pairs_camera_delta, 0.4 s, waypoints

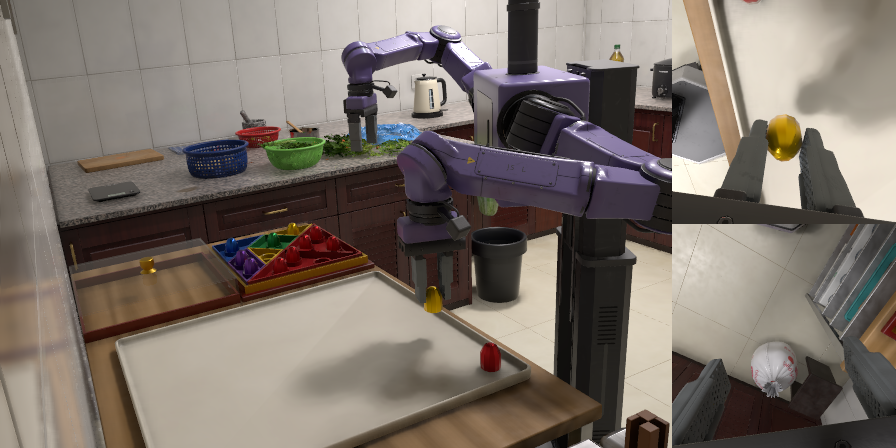R 74 -213 1624, 8 95 31, -42 31 -85, 94. L 154 107 984, 8 95 30, -99 12 -11, 29. Base. Camera 502, -8 -95 -31

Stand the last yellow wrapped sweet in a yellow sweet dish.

R: position x=+0 y=+0 z=+0 | L: position x=-110 y=-52 z=+124 rotation rx=+0.7 ry=+0.0 rz=-0.1 grip=-4 | base forward=+0 left=+0 turn_left=+0.0
